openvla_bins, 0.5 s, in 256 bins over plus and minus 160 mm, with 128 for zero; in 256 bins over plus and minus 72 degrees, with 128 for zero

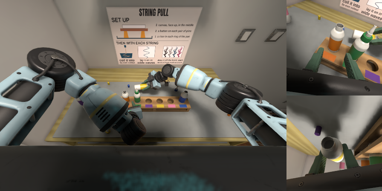R 4 -63 670, -70 36 62, 12 91 -39, 37. L -87 52 527, -25 -37 90, 96 -21 18, 50. Base. Head 0 50. Camera 1407, 0 -64 -77

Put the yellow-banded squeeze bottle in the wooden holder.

175 111 93 193 113 77 76 128 128 128 128 128 128 116 128 128 128 128 128
